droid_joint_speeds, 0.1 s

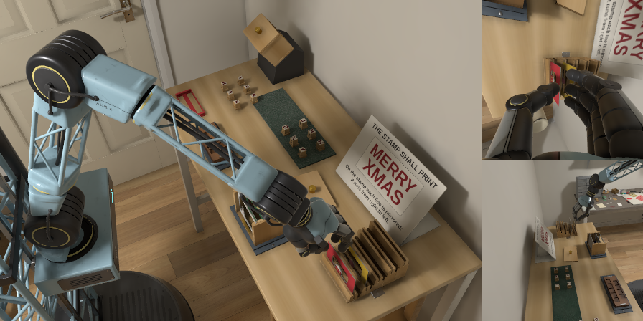R joints 9 18 -25 106 38 44 -67, 704 -265 152, 44 9 -89, 88 18 45, 9, tips 0 -17 176, 30 15 178, 0 15 178, -30 15 178. Torso joints 405. Base. Camera 436 -848 1163, 9 66 -75, 97 -22 -7

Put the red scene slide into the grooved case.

[0.21, 0.15, 0.11, -0.10, 0.26, 0.01, -0.32, 0.94, 0.000, 0.000, 0.000, 0.000, 0.000, 0.000, 0.000, 0.000, 0.000, 0.000, 0.000, 0.000, 0.000, 0.000, 0.000, 0.00]
